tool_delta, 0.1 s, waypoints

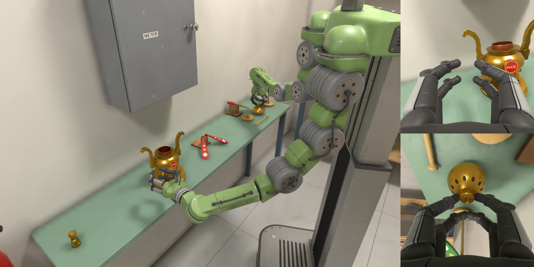R 380 709 1645, 19 91 36, -88 0 47, 23, tips 18 -19 145, 18 20 146, -18 5 140, -18 -5 140. L -198 653 817, -67 0 74, 73 19 66, 24, tips 19 20 146, 18 -20 147, -18 -20 146, -18 20 147. Base. Camera 788, -2 50 87, 100 4 0

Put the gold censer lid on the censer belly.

R500499500499500499486t500527487i500462480m500480488r500520488 L500500500500500500499i500500500m500501500r500499500 B500500500
